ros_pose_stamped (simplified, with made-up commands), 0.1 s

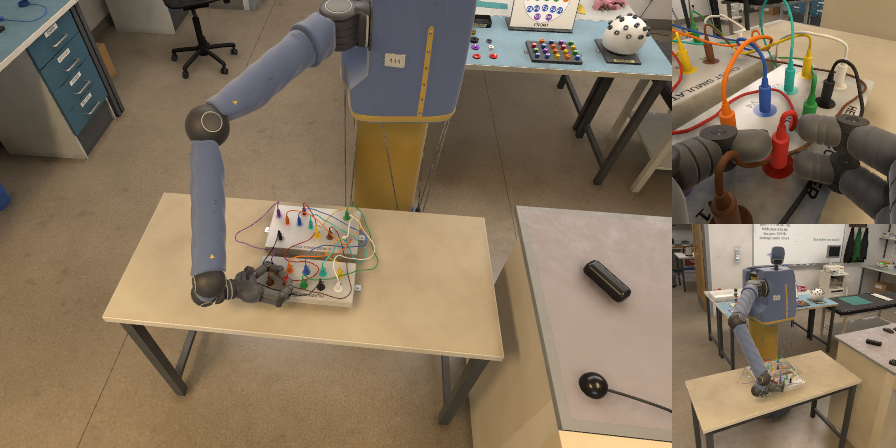R 724 -391 58, -38 87 -32, 91 40 0, 16, tips 0 -20 159, 15 18 160, -15 18 159. Base. Camera 1490 -229 1249, -64 -1 -77, -1 100 0
pose: {position: {x: 0.7245, y: -0.3910, z: 0.0581}, orientation: {x: -0.443, y: -0.682, z: -0.318, w: 0.488}}
gripper: {position: 0.0160}
thumb: {thumb_x: 0.0000, thumb_y: -0.0203, thumb_z: 0.1585}
index: {index_x: 0.0152, index_y: 0.0184, index_z: 0.1598}
middle: {middle_x: -0.0152, middle_y: 0.0181, middle_z: 0.1594}
base: {forward: 0.0000, left: 0.0000, turn_left: 0.000}

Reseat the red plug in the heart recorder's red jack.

pose: {position: {x: 0.7237, y: -0.3915, z: 0.0560}, orientation: {x: -0.443, y: -0.682, z: -0.318, w: 0.488}}
gripper: {position: 0.0147}
thumb: {thumb_x: 0.0000, thumb_y: -0.0182, thumb_z: 0.1585}
index: {index_x: 0.0152, index_y: 0.0164, index_z: 0.1598}
middle: {middle_x: -0.0152, middle_y: 0.0172, middle_z: 0.1604}
